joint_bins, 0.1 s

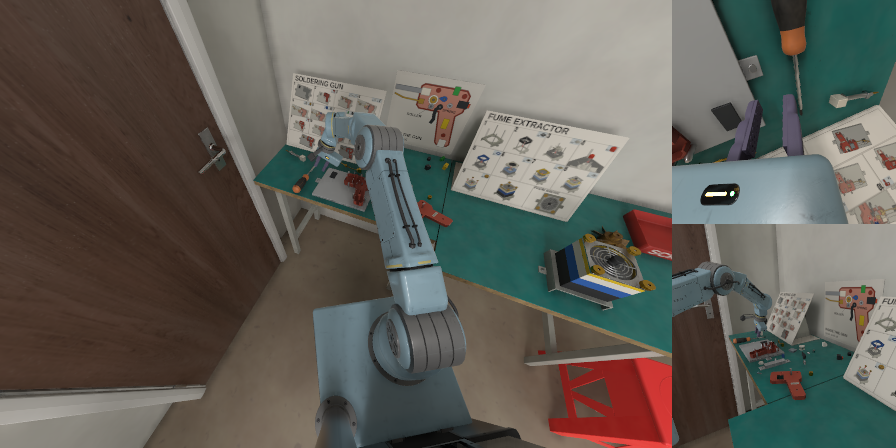R joints 0 66 14 52 -6 67 10, 759 139 61, 6 40 -92, 48 79 38, 25. Torso joints 511. Head -9 55. Camera 11 174 688, 57 -9 -82, -15 -99 0

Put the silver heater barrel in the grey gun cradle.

129 128 128 129 141 122 148 90 128 128 128
